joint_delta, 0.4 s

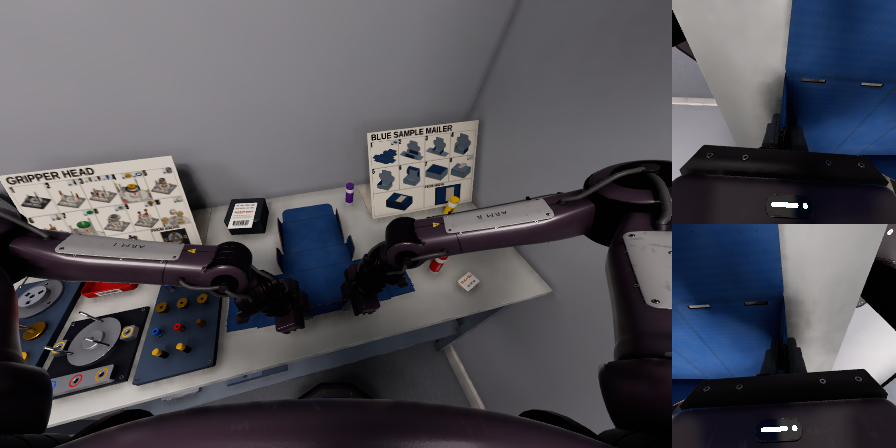R joints 95 33 -121 117 -42 -4 65, 368 -26 30, -1 35 -94, -97 -21 -7, 11. L joints 90 49 -121 129 -41 -21 80, 345 77 27, 15 -35 -93, 97 23 7, 11. Torso joints 768. Base. Head 0 49. Camera 133 1 626, 66 0 -75, 0 -100 0

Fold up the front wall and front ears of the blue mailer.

R496512499523500478514489 L495497498507502494490489 B500500500 E500500
